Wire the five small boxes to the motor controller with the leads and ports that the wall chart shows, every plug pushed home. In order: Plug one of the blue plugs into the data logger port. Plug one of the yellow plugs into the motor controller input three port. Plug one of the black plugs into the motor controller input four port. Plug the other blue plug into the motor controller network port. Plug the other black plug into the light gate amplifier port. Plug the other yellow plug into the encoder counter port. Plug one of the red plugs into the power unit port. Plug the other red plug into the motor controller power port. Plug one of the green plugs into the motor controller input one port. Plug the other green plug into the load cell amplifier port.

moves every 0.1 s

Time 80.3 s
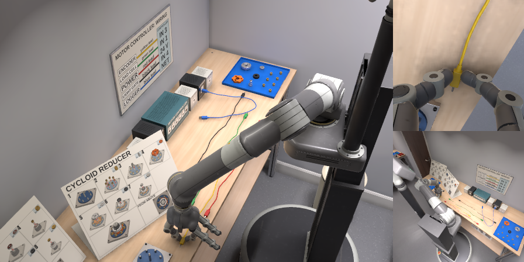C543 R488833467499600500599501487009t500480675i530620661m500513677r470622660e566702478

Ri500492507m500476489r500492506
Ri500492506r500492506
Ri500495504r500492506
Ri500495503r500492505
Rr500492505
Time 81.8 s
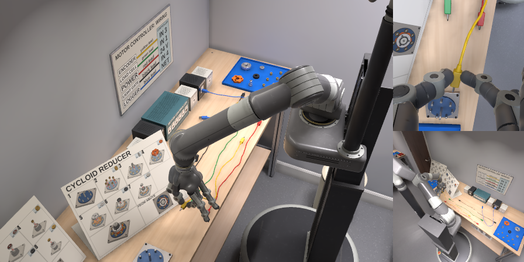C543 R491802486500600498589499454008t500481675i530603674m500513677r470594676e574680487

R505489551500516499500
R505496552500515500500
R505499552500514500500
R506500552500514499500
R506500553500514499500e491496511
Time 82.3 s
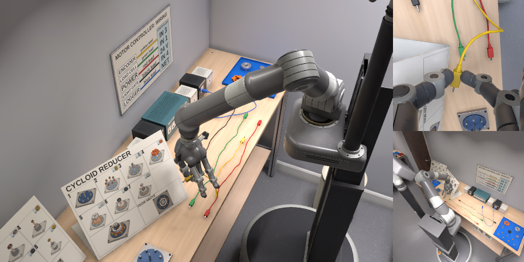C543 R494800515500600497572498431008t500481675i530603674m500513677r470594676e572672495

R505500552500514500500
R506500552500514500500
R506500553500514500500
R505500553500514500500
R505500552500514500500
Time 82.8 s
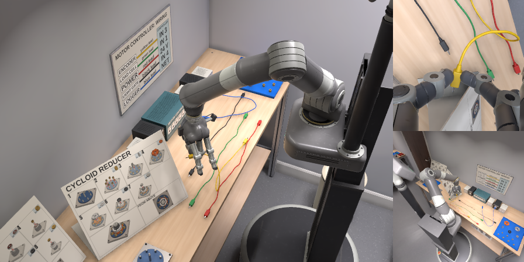C543 R498800544499600496551497414008t500481675i530603674m500513677r470594676e565670504

R506500552500514500500
R506500552500514500500
R506500552500514500500
R505500552500514500500
R505500552500514500500
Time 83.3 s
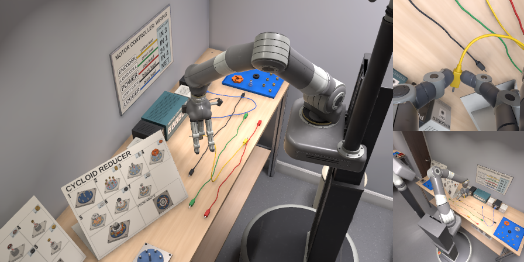C543 R501800573498600496526496404008t500481675i530603674m500513677r470594676e555670516

R505500552500514500500
R506501552500515500500
R506507551500515500500e477512525
R505517548500515501500e474518526
R504528541500516501500
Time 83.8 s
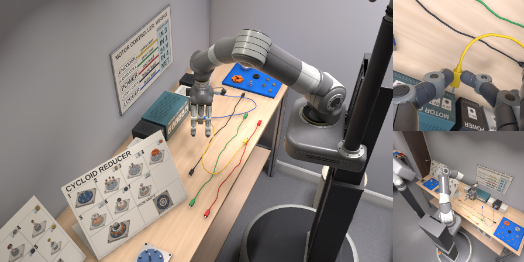C543 R504805600496600496498495400008t500481675i530603674m500513677r470594676e543676531

R504537534500516500500
R500540528500514500500
R494537525501512501500
R488527520501508501500
R482513515501504501500
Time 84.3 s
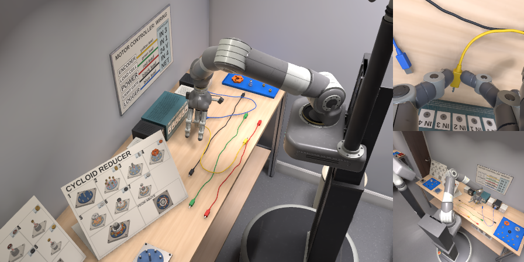C543 R501824614495600496476495403008t500481675i530603674m500513677r470594676e530691544

R483503509
R492500503
hold
R500499500
hold
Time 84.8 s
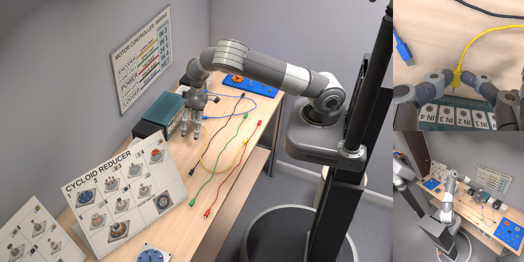C543 R498824616495600497475496403008t500481675i530603674m500513677r470594676e529693546

R495500502
R486500507
R481499510499500501500
R481500509
R485500508
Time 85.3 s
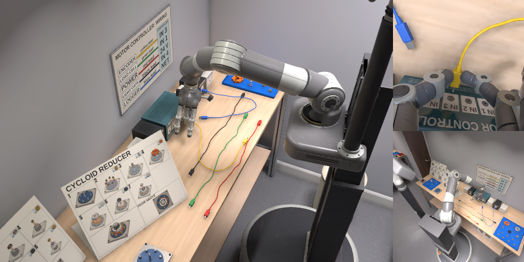C543 R490824620494600496475495403008t500481675i530603674m500513677r470594676e527696549

R488499505
R491499504
R493500504
R493500503
R492500503
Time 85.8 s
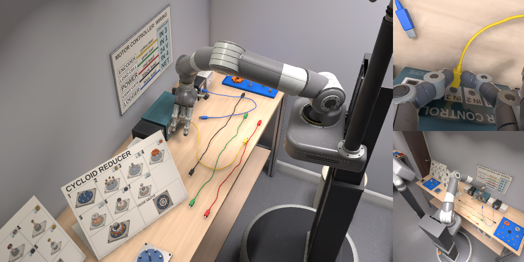C543 R486823622494600496475495403008t500481675i530603674m500513677r470594676e526698552

R493500503
hold
R495500501
hold
hold
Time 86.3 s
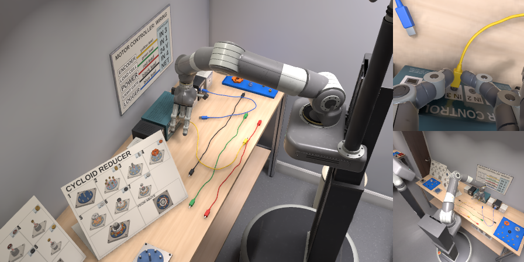C543 R486823622494600496475495403008t500481675i530603674m500513677r470594676e526699552

R496500501t500508497i500503498m500488495
Rt500501500i500501500m500499500
R497500501t500498500m500501500
R498500500
hold
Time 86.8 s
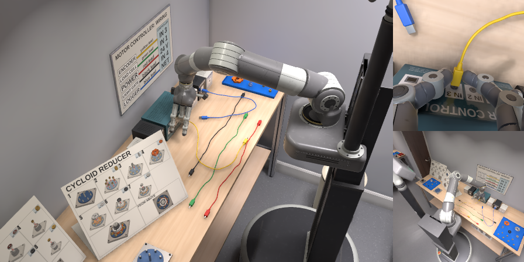C543 R485823622494600496475495403012t500479675i530603673m500515678r470594676e526698552

R501500499500501501500m500500499r500502499
R505502496501503505500i500503498m500502500r500506498
R508503493501505508500m500503500
R510503492501505510500m500502500
R509503494502505509500t500498501i500518487r500525483
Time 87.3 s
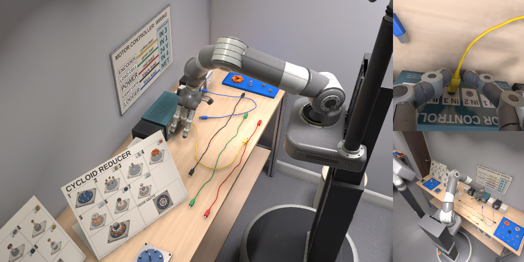C543 R487824620483598499470493405016t500478675i530606672m500517677r470600674e528694550

R506503496501503505500t500503499m500494498r500523485
R502502498t500508497i500508494m500486495r500512492
R500502500t500515494i500498501m500477490r500494504
R499501500t500519492i500492506m500475487r500492506
Rt500519492i500492506m500477488r500492506
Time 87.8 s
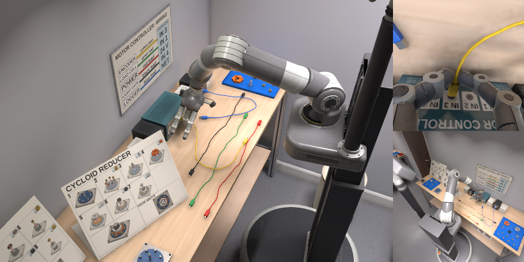C543 R489826619478598500467493406003t500481674i530614665m500508674r470613666e529692550

R498500500i500492505r500492505
R495499501i500492505r500492505e498504498
R492498502i500492505m500478489r500492505
R489498502i500492505r500492505
R488498503
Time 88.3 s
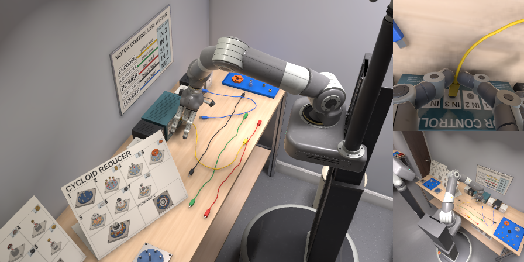C543 R488825620479598500467493406003t500481674i530602673m500508674r470601674e528693550

R487497504
R489498503
R488497502
hold
hold
R493499501
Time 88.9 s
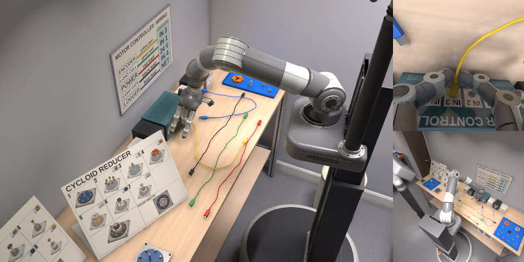C543 R487825620480598500467493406003t500481674i530600675m500508674r470599675e528694550

R497501501
R498501500t500514495i500506496m500485493r500507496
Rt500504499i500517489m500499500r500514491
R498499500t500498502i500519488m500510504r500523484
R499498500t500497502i500516489m500512504r500519486
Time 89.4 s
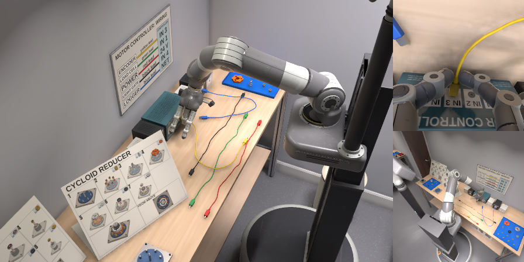C543 R488825620479598500467493406006t500481675i530614666m500510676r470612667e528693550

R502494499i500510492m500512503r500513490
R506488497t500495501i500506495
R510483493500498500500t500495500i500504496m500504500
R512481489500495499500t500497500
R509482485500490499500i500502498
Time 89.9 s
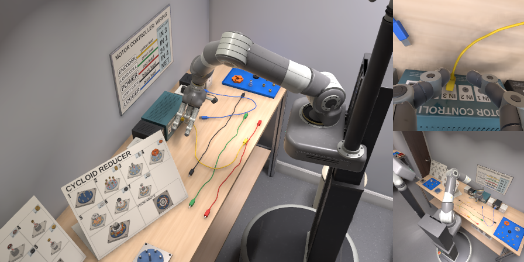C543 R491819617479598499471493405024t500475676i530622659m500522678r470625657e532687547

R504484481501485498500i500504496
R501486479501482497500
R501488477500482497500
R501491478500482498500
R501493477501482498500
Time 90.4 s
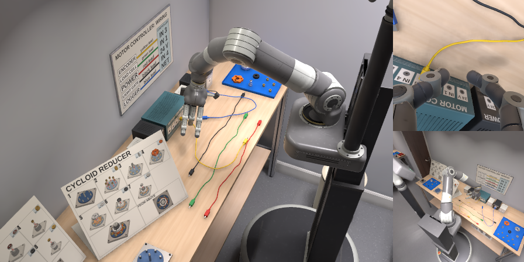C543 R493811606483598494503495400024t500475676i530622659m500522678r470625657e537680541

R501496475501482498500e505497483
R501498474501482497500
R501500473501482497500
R501500473501482498500
R502500473501483499500
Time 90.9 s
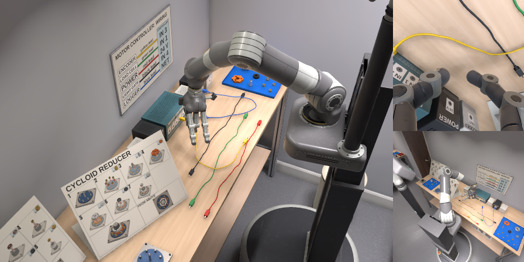C543 R493810593489599492533496406024t500475676i530622659m500522678r470625657e540678532

R502500473501483498500
R501500473501482498500
R501500474502482499500
R501500474502482499500
R502500473502482499500
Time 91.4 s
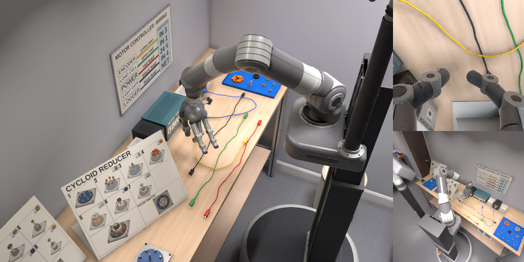C543 R494810576495600493566498425024t500475676i530622659m500522678r470625657e545677524

R501501474502482499500
R502503475502482499500
R501506475502483499500
R501508476502483499500
R501511478502482499500
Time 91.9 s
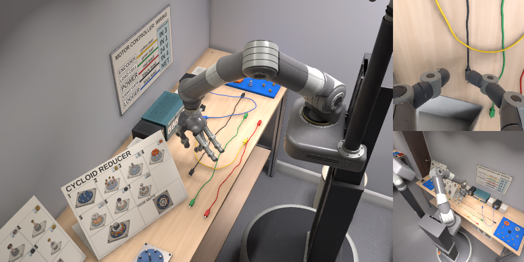C543 R495813562499600496587499451024t500475676i530622659m500522678r470625657e549677515

R502513479502482500500
R502515480502482500500
R502516481502483500500
R500514485502486500500
R500510489501490500500e501507490
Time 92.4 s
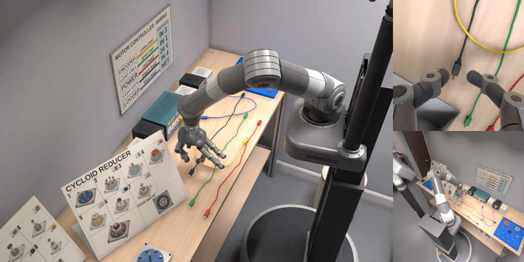C543 R495821552500600499598500482024t500475676i530622659m500522678r470625657e549681509

R501505494500495500500
hold
hold
R500500500500500500500
R500501500
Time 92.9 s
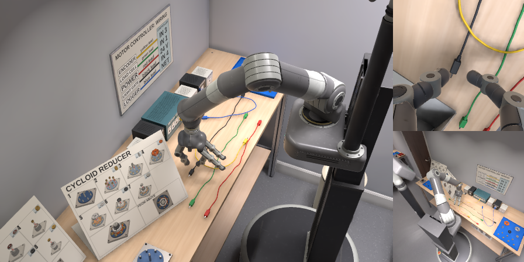C543 R496822551500600500599500487024t500475676i530622659m500522678r470625657e549682508

R500508500
R499516501500501500500
R499520501
R499519501
R500516500
